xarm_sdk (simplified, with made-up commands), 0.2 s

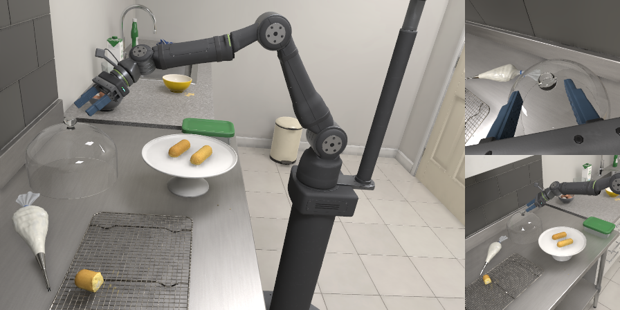R 795 149 216, 64 54 -54, 65 -76 0, 62. Camera 485 1191 613, -11 -89 -44, -99 6 11
arm.set_servo_cartesian([795.5, 149.4, 216.4, -180.0, -57.2, 40.3])
arm.set_gripper_position(481)

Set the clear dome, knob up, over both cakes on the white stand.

arm.set_servo_cartesian([797.6, 150.9, 213.8, -180.1, -57.3, 40.4])
